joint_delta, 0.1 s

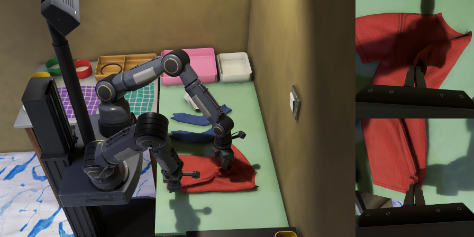R joints 5 40 -1 132 19 9 -26, 320 -128 43, 0 38 -93, 1 -93 -38, 3. L joints -23 67 0 76 -21 43 55, 531 -43 40, 4 -10 -99, 29 -95 10, 3. Torso joints 536. Base. Camera 391 -1149 1368, -3 73 -68, 100 -2 -6

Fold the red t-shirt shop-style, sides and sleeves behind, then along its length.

R454494466503500504521499 L498497505490501517490501 B500500500
